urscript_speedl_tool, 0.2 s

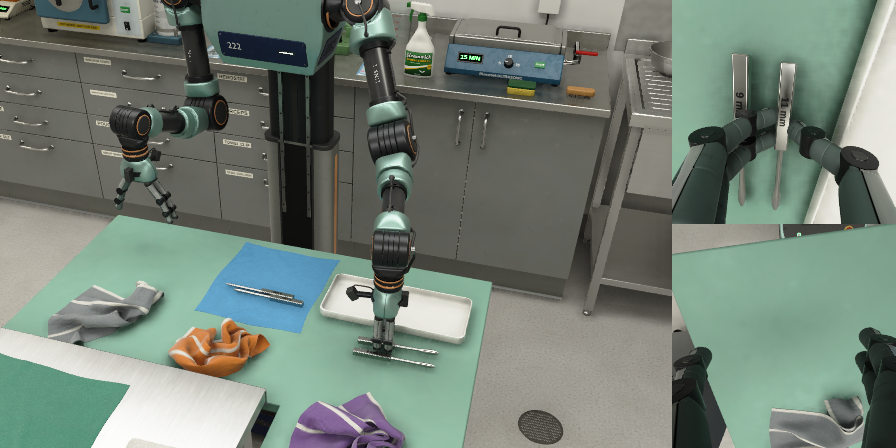R -456 926 1469, 0 100 0, 94 0 -35, 126, tips 0 -75 146, 12 74 147, -12 74 147. L 112 1017 1112, 0 100 0, 20 0 98, 7, tips 0 11 145, 12 -13 147, -12 -14 146. Base. Camera 1884, 1 55 84, 100 -1 0

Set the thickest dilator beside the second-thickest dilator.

speedl(in_tool([0.000, 0.000, 0.000, 0.00, 0.00, 0.00]), a=5) # right
rq_move(0) # right
set_thumb([0.000, 0.000, 0.000]) # right
set_index([0.000, 0.000, 0.000]) # right
set_middle([0.000, 0.000, 0.000]) # right
speedl(in_tool([0.000, 0.000, 0.000, 0.00, 0.00, 0.00]), a=5) # left
rq_move(255) # left
set_thumb([0.000, 0.104, 0.049]) # left
set_index([0.000, -0.082, 0.036]) # left
set_middle([0.000, -0.075, 0.035]) # left
set_base([0.000, 0.000, 0.00])
